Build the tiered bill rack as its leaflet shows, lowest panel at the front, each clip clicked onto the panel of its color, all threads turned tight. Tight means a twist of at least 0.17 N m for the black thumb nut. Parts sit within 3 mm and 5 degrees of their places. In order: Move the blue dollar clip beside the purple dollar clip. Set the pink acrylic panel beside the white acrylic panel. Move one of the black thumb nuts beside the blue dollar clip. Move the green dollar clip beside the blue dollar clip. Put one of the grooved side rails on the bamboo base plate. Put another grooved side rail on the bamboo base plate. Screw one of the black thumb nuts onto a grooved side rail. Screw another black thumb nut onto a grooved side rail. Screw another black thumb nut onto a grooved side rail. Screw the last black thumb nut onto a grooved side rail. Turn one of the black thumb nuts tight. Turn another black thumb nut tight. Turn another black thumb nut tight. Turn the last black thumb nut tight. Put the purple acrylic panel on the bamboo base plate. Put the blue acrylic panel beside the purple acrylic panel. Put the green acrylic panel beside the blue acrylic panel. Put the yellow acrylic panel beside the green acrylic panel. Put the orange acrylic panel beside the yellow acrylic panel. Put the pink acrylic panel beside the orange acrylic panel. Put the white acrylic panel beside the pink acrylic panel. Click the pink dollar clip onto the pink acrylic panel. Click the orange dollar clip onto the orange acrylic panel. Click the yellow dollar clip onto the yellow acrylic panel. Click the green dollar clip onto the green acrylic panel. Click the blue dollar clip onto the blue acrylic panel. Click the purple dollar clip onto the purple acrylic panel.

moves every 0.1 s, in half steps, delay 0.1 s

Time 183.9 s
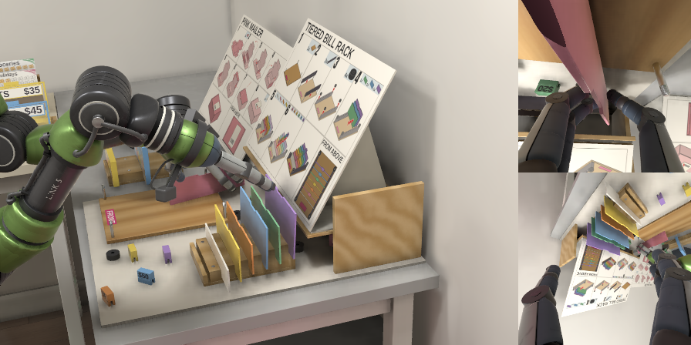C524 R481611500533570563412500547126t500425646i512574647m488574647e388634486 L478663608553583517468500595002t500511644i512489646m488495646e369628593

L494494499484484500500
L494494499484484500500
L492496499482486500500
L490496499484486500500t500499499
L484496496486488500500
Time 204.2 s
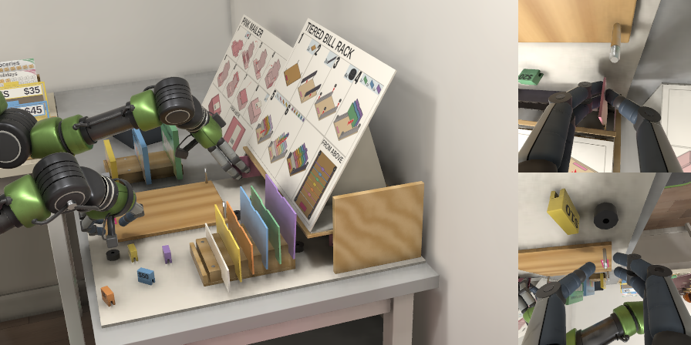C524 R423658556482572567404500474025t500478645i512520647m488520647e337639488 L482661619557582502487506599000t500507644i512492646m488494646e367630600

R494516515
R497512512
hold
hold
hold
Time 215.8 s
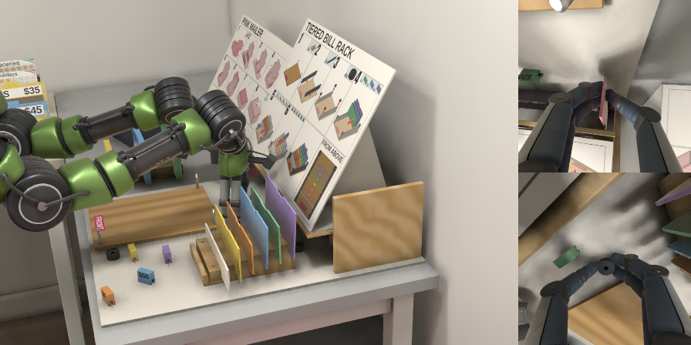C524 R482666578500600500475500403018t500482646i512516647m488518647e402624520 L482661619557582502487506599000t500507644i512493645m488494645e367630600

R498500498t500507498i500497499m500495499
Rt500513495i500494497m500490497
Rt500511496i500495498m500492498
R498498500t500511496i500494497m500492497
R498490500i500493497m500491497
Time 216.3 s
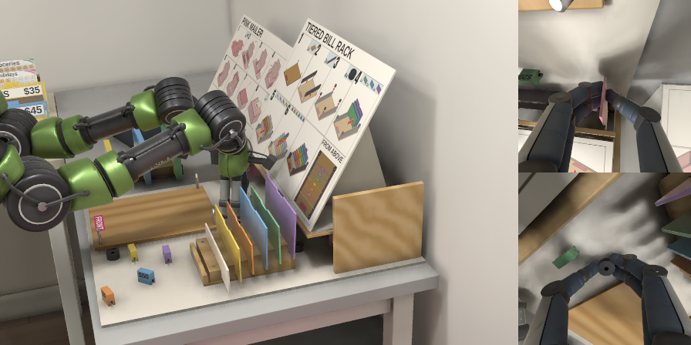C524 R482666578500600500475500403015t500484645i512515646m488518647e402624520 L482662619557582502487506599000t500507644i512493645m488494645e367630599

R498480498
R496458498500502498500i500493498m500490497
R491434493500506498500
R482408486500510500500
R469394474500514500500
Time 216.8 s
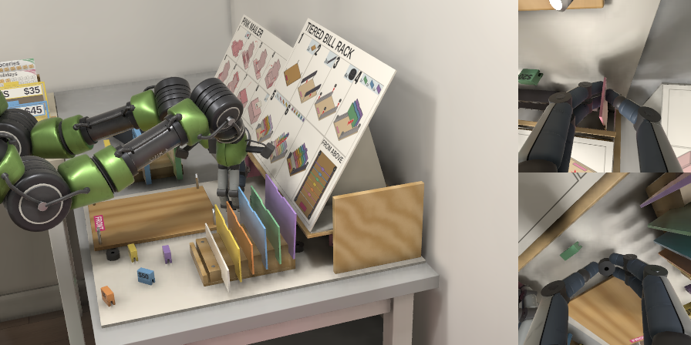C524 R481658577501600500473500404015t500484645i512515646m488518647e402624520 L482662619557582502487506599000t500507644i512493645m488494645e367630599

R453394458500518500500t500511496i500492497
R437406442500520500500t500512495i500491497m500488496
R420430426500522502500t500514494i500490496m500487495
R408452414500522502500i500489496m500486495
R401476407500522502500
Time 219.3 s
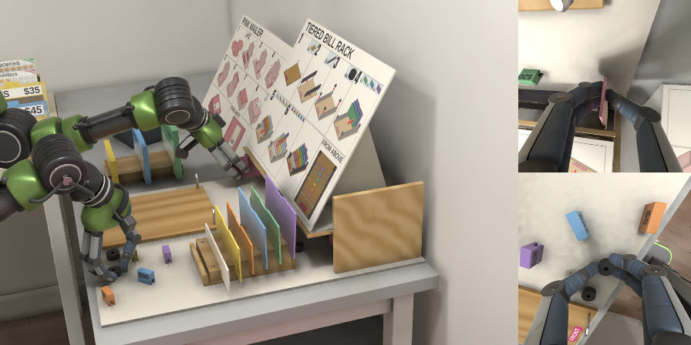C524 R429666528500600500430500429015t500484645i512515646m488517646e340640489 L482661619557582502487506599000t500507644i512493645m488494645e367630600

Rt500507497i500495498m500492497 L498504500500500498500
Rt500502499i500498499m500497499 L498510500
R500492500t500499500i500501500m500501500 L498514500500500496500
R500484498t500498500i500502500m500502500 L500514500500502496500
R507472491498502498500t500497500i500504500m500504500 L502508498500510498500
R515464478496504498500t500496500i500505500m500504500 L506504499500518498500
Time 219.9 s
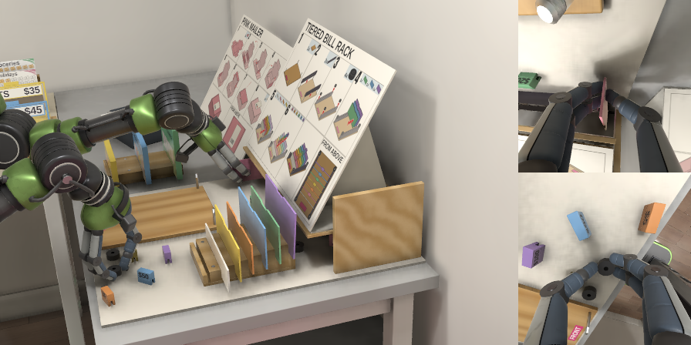C524 R429664528500600500430500429019t500482645i512516646m488519646e341640489 L482664618558581502488506599000t500507644i512493645m488494645e366630600

R529458459493510495500t500494500i500506500m500506500 L508500499500526498500
R542456441489514493500i500505500m500503500 L510498499500530498500
R554460422487518488500m500501500 L510498497500532500500
R564462409483520488500 L511498493500532500500
R568464404484520486500 L511498491500530500500t500478489i500524486m500526483
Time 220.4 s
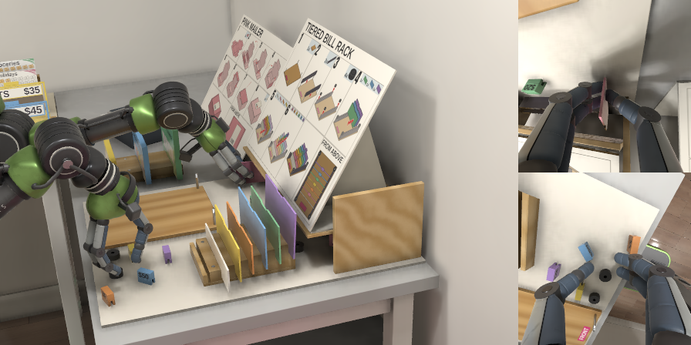C524 R436657519504600494425500434030t500476645i512522646m488524646e346641492 L484664618558581492506506600000t500507644i512492645m488495645e365631601

R570466404481520488500 L510498487500530498500
R563470411483518488500 L506498487500530498500
R554474424485516490500 L500498486500530498500
R539480444489514491500 L494498487500530500500
R525484461 L489498489500530500500
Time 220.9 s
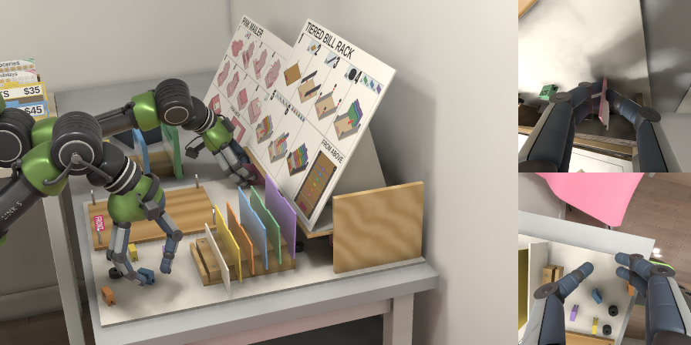C524 R452649497512597481416500446031t500475645i512523646m488523646e358641494 L486664615554581478530506595000t500508645i512493645m488495645e365631603

R513492479 L485498490500530500500
R503496492498502498500 L483498492498530500500
L481498494498530500500
R498498500 L480496496498530498500
R498498500 L480498498500530498500
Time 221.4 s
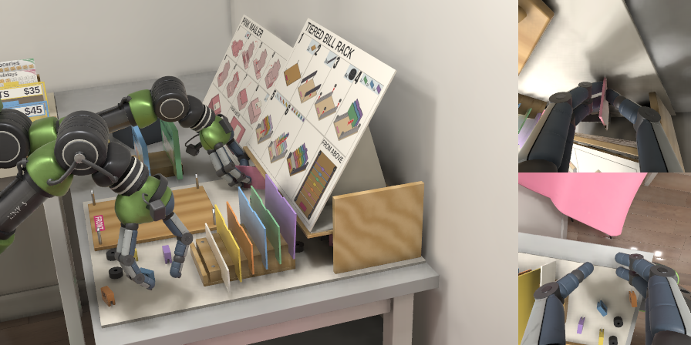C524 R455648493513597478414500449031t500475645i512523646m488523646e360641494 L483664612548581466551506586000t500508645i512493645m488495645e363632605

L480498498500530500500
L480498496500530500500
L482498498500530500500
L482498496500530500500
L483498494500530500500
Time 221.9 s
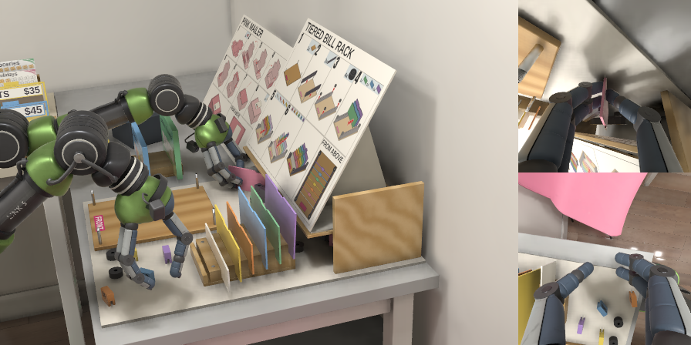C524 R455648493513597478414501449031t500475645i512523646m488523646e360641494 L479664612540581457567506574000t500508645i512493645m488495645e361632607

L483498492500530500500
L485498490500528500500
L487498490498524500500
L491498493498518500500
L492498501
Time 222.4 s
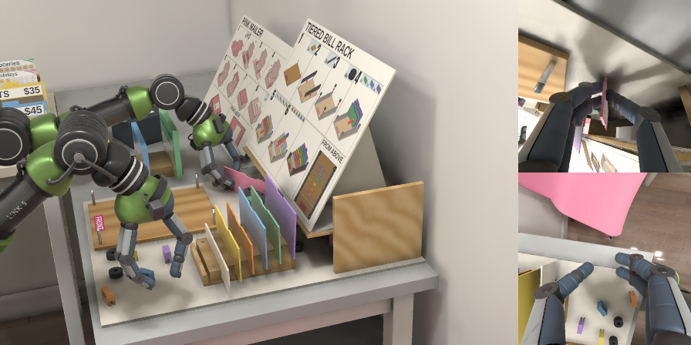C524 R455648493513597478414500449031t500475645i512523646m488523646e360641494 L476664610529581449583506556000t500508645i512493645m488495645e362632609

L495498509500502500500
L496494514502498500500
L497490512502496500500
L499484508504498502500
L500484504
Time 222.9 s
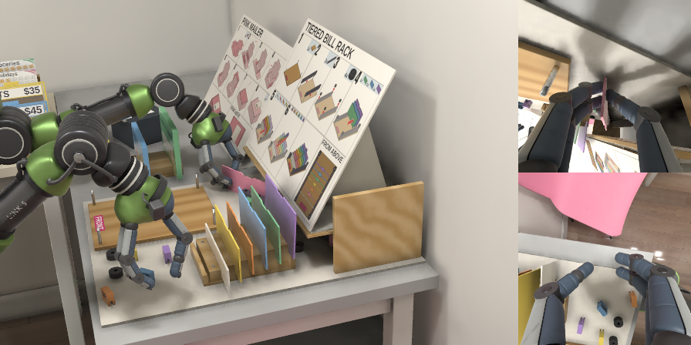C524 R455648493513597478414500449031t500475645i512523646m488523646e360641494 L475663611528581449583506555000t500508645i512493645m488495645e362632609

L500486500
hold
L498496500
hold
hold
hold
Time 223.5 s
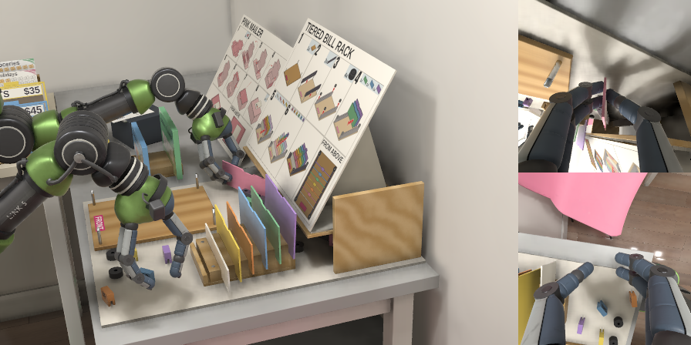C524 R455648493513597478414500449031t500475645i512523646m488523646e360641494 L475662612527582450583506555000t500508645i512493645m488495645e363631610

Lt500477488i500523487m500525484
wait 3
L498504500502498496500
L498510500505498493500
L496512498505498493500
L499512494503498492500
L502508484501492494500
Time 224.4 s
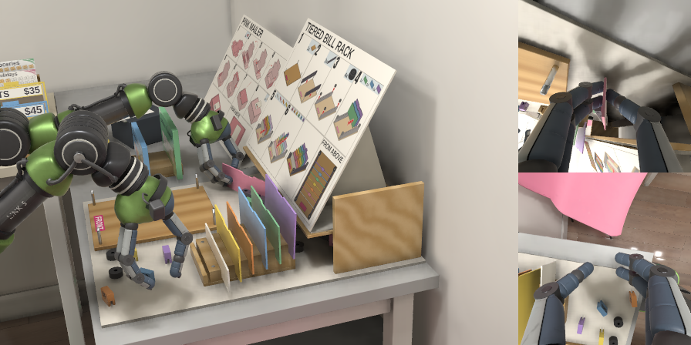C524 R455648493513597478414500449031t500475645i512523646m488523646e360641494 L475664611531582452582502557000t500508645i512493645m488495645e361632609

L507504477500486496500
L508498467500482498500
L507498461500480500500
L503498460500482500500
L497498461500484500500
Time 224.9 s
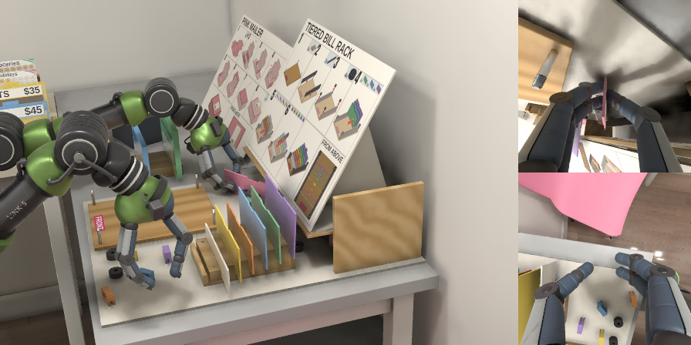C524 R455648493513597478414500449031t500475645i512523646m488523646e360641494 L477664605538582457575501566000t500508645i512493645m488495645e359634605

L490498465500488500500
L484498468500492500500
L479498471500494500500
L475498477500496500500
L478498483500504500500
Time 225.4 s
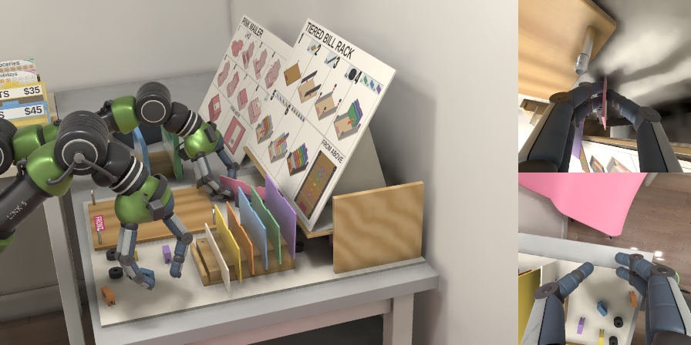C524 R455648493513597478414500449031t500475645i512523646m488523646e360641494 L474664598541582460570500571000t500508645i512493645m488495645e355635602

L483498494500512500500
L488494499500520500500
L490490503502522502500t500476487
L492484501502516502500
L494482499502510502500
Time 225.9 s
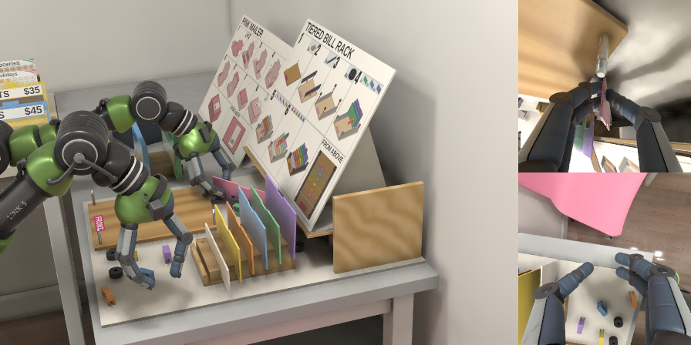C524 R455648493513597478414500449031t500475645i512523646m488523646e360641494 L472663597535583456578501563000t500508645i512493646m488495645e354635602

L496486498502504502500
hold
L498498500
hold
hold
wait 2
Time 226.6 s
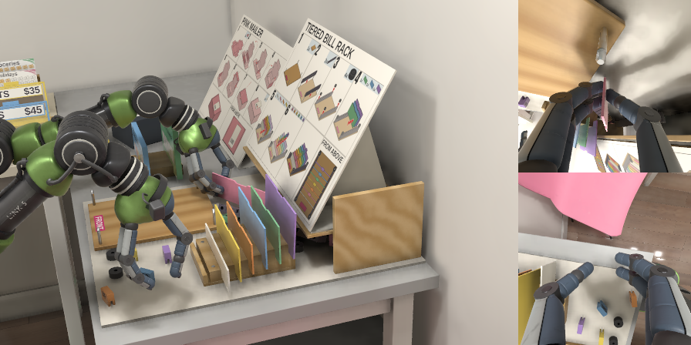C524 R455648493513597478414500449031t500475645i512523646m488523646e360641494 L471662597533583456579501562000t500508645i512493646m488495645e355635603

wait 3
L498498502500494500500
L496496503500486500500
L489496505500476500500
L485496506500468500500
L479496506500464500500
L477496503500462500500
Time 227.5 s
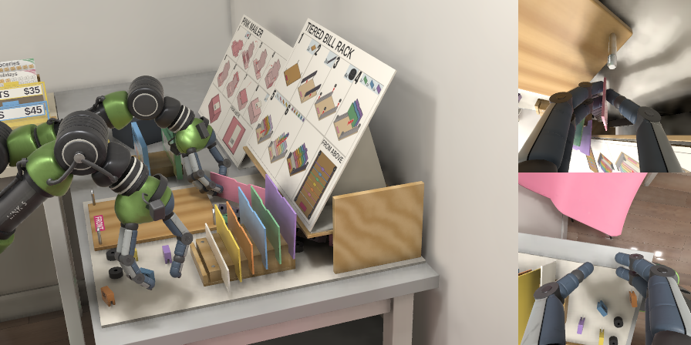C524 R455648493513597478414500449031t500475645i512523646m488523646e360641494 L470661598539584462569501573000t500508645i512493646m488495645e352636601

L470498500500462500500
L464498498500460500500
L454500494500460500500i500523486m500524485
L449498492500462500500
L443498489500468498500
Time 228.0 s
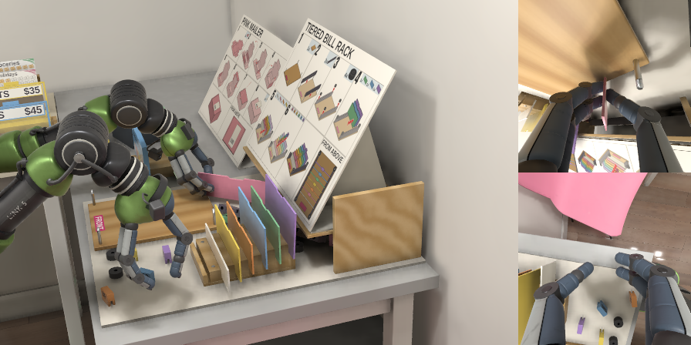C524 R455648493513597478414500449031t500475645i512523646m488523646e360641494 L463661598549584475544501590000t500508645i512493645m488495645e344639599

L441498487500472498500
L437498486500478500500
L439498485500482500500
L447500486500488500500
L461498489500492500500
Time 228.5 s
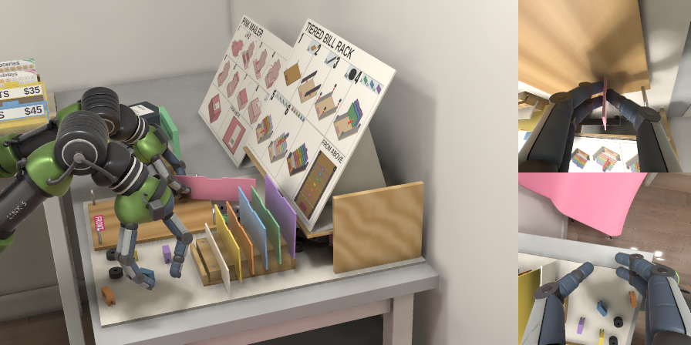C524 R455648493513597478414500449031t500475645i512523646m488523646e360641494 L450661595553583485526501596000t500508645i512493645m488495645e333640598

L477486493500500500500
L489470495500508500500
L493444489498524500500
L494420481498538500500
L489408460496556498500
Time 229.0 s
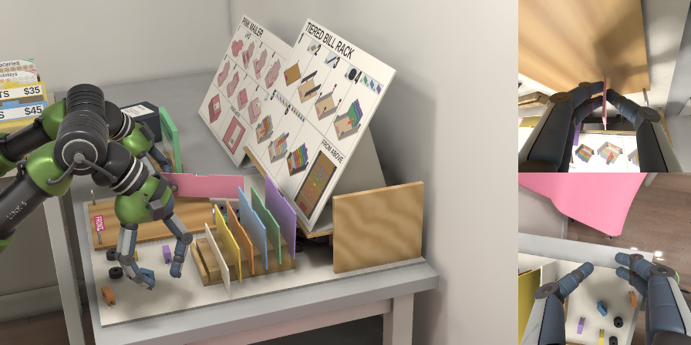C524 R455648493513597478414500449031t500475645i512523646m488523646e360641494 L446655593552583481532501595000t500508645i512493645m488495645e332641598

L485410440497570496500
L480432417497584496500
L478458403497592496500
L480482399495596495500
L487496406495594493500
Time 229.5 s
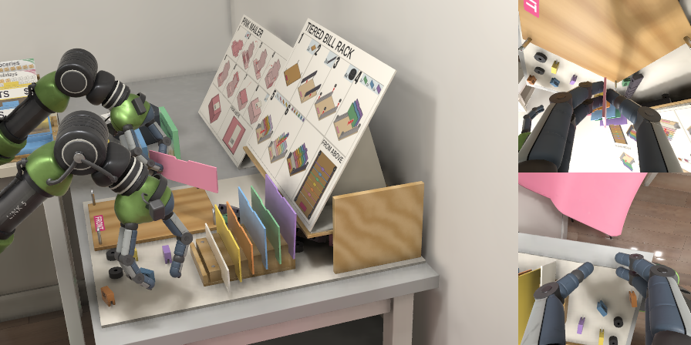C524 R455648493513597478414501449031t500475645i512523646m488523646e360641494 L443641579537582456574502567000t500508645i512493645m488495645e336640598

L503510424495580495500
L520524438497562496500
L541538449496538498500
L556548454498520498500
L564554457498508500500
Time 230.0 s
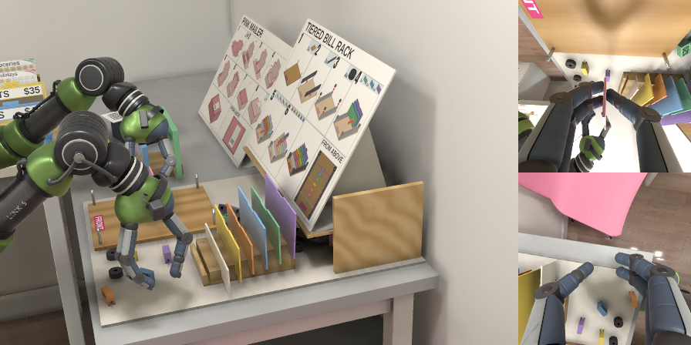C524 R455648493513597478414500449031t500475645i512523646m488523646e360641494 L446644560510580440599500516000t500508645i512493645m488495645e347638597

L565552462
L556546467
L545536475
L530526482
L520516488
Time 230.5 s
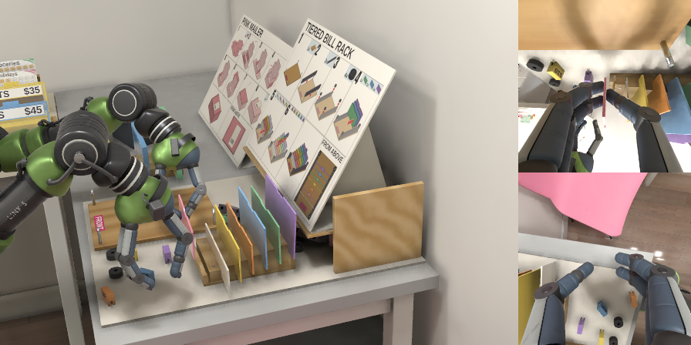C524 R455648493513597478414500449031t500475645i512523646m488523646e360641494 L458654553508579440599501514000t500508645i512493645m488495645e354636595

L511510493
L506506497
hold
hold
hold
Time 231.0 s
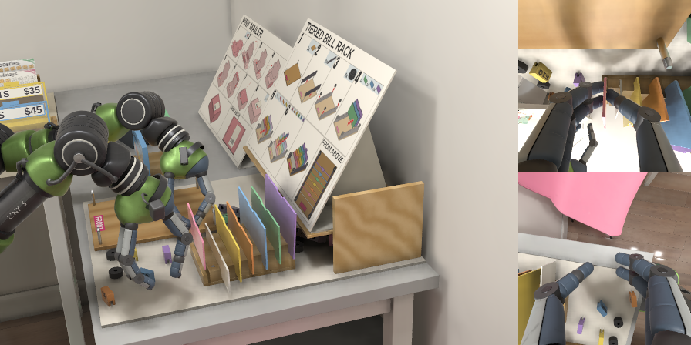C524 R455648493513597478414500449031t500475645i512523646m488523646e360641494 L461657551508579440599500514000t500508645i512493645m488495645e356635595

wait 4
Lt500475486i500522487m500523486
hold
L498500500500498498500
L498500502498496498500
L496502501499494496500
L496502501499494496500
L494506499
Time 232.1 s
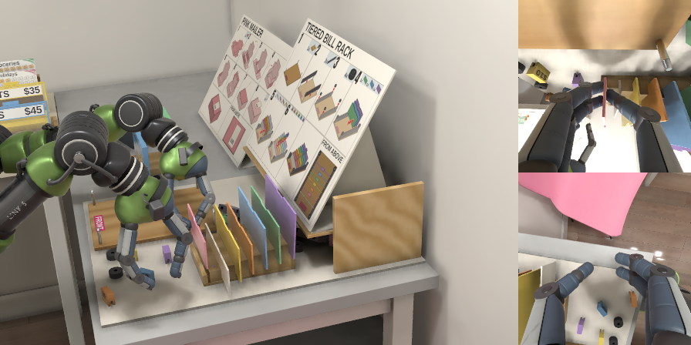C524 R455648493513597478414500449031t500475645i512523646m488523646e360641494 L461657552511579440599499517000t500508645i512493645m488495645e355635595

L496510500
L496510500
L498510502
L500506502
L502502502
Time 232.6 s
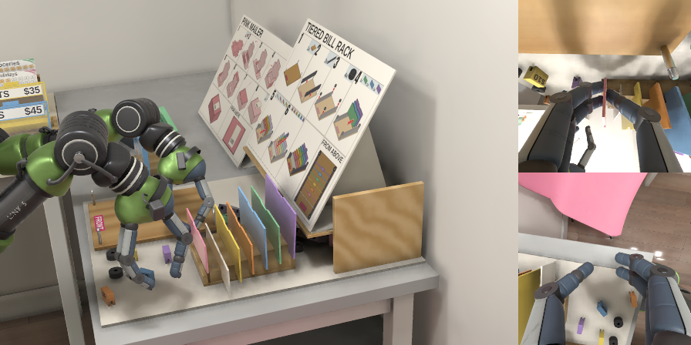C524 R455648493513597478414500449031t500475645i512523646m488523646e360641494 L460660551512579440598498518000t500508645i512493645m488495645e353636595

L504500502
L504500502
hold
L498500500
L496502500
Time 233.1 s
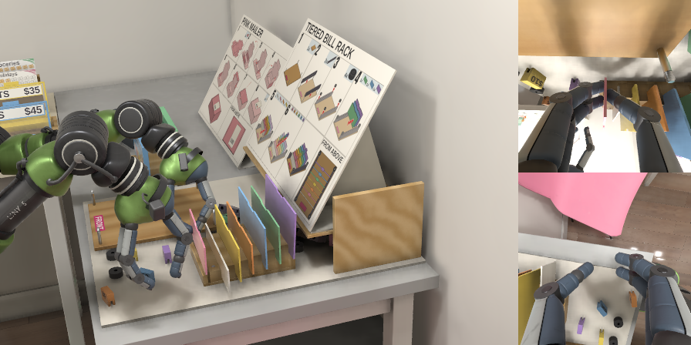C524 R455648493513597478414501449031t500475645i512523646m488523646e360641494 L461660552512579440598498518000t500508645i512493645m488495645e354636595

L496506500
L496504500504500500500
L498502500506500503500
L498498498506500503500
hold
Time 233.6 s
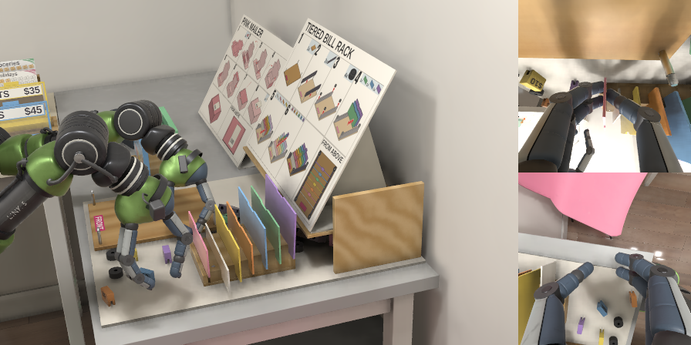C524 R455648493513597478414500449031t500475645i512523646m488523646e360641494 L461661552512580441598499518000t500508645i512493645m488495645e354636594

L498498500502500500500
hold
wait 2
L498500500502500500500
L498502500504500500500
L498502500506500501500
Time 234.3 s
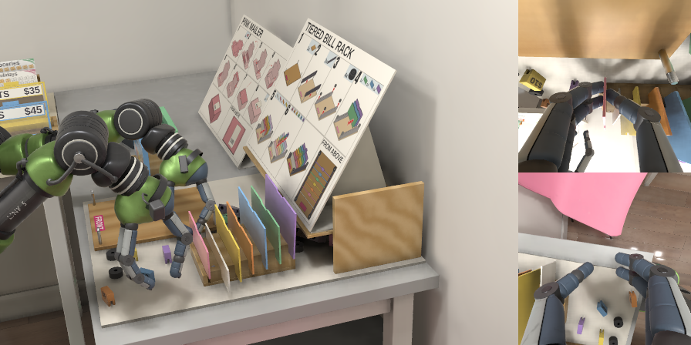C524 R455648493513597478414501449031t500475645i512523646m488523646e360641494 L461661551512581443598499518000t500508645i512493645m488495645e354635594

L498504500
L498506500504500499500
L498508500
L498506500
hold
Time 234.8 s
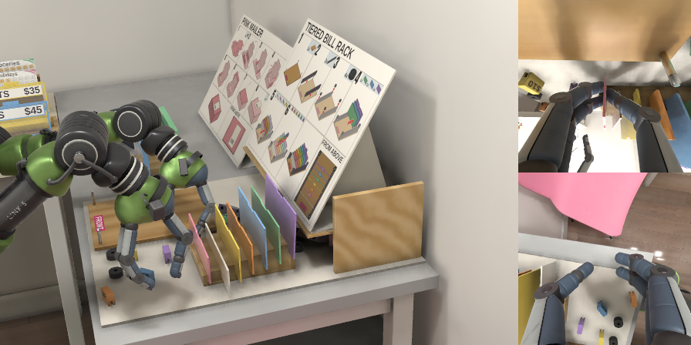C524 R455648493513597478414501449031t500475645i512523646m488523646e360641494 L461663551512583446598498518000t500508645i512493645m488495645e354635594

hold
L498500502
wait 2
R498484502t500501500m500499500 Lt500487494i500511495m500512494
R498470502498498500500t500507498i500496499m500495499 L498498502t500501500i500501500m500501500
R500450504492492501500t500502500i500499500m500499500 L495496507t500502500i500499500m500499500
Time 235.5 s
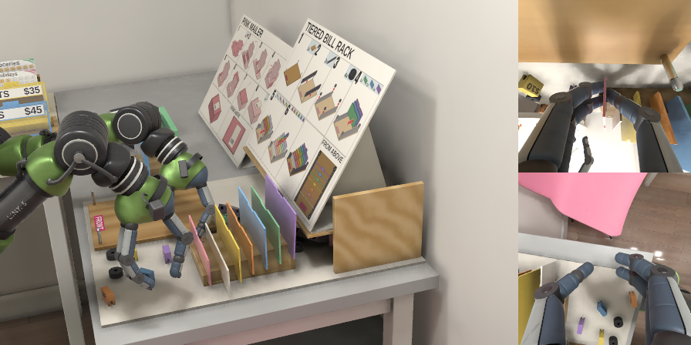C524 R455648493513597478414500449031t500475645i512523646m488523646e360641494 L461663551512583446598498518000t500508645i512493645m488495645e354635594

R499444508484482502500t500507498i500494499m500495499 L494494519t500503500i500498500m500498500
R502448516469466502500t500500501i500500501m500499500 L489492543500498500500t500503499i500497499m500497499
R505462527457450503500t500506498i500495499m500495499 L486488567500492502500t500506500i500493500m500492500
R511478544447436504500t500497501i500501501m500501501 L489482591498480502500i500493500m500492500
R515492558443428505500 L497478608498464502500i500494501
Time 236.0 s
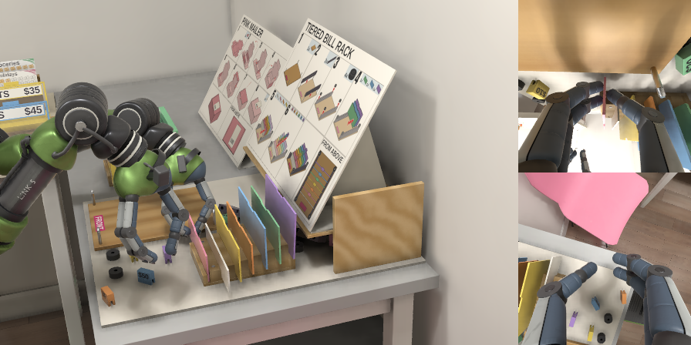C524 R456637496519591463427487432020t500482644i512519646m488518646e368640496 L460662559513583446598498521008t500514645i512488646m488489646e351637596

R520498571441424507500 L510476618498444504500i500498501m500497501
R524500582443422507500t500498501 L523474622497426506500
R529500592443418507500i500501500 L531472623497416508500
R532500601445416507500 L538470621497412506500
R535500607447416508500 L537472611497416506500
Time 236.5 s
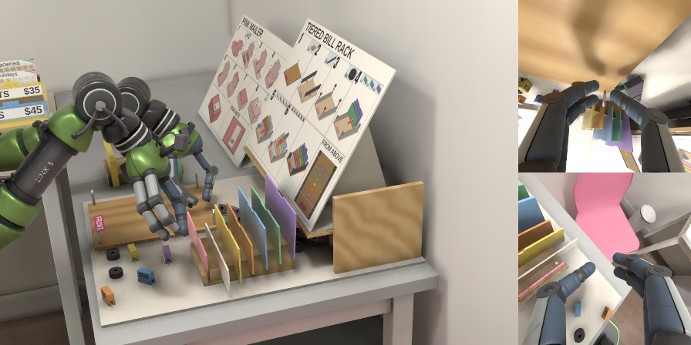C524 R461636510540573445470454417025t500478645i512520647m488520647e370640500 L463657583531583453581503559015t500517645i512484647m488484647e349637599

R537500611449416508500 L534474599497424506500
R539500614451414508500 L525480576500440504500
R540500614452412510500 L516486550500458502500
R539500612452410510500 L507492525
R537504607455410509500 L503496510
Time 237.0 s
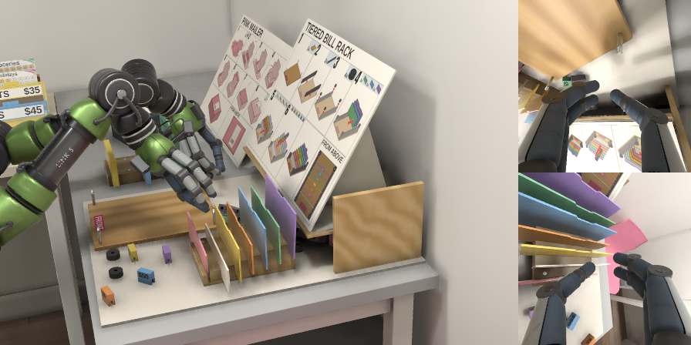C524 R471636537572555458528421445025t500478645i512521647m488520647e376637510 L470652604549583473539507592015t500517645i512484647m488484647e355635600

R536508603457408509500 L500498502502498500500
R534514597459408509500
R532524585458408511500
R529536572458410513500
R525546559458412517500
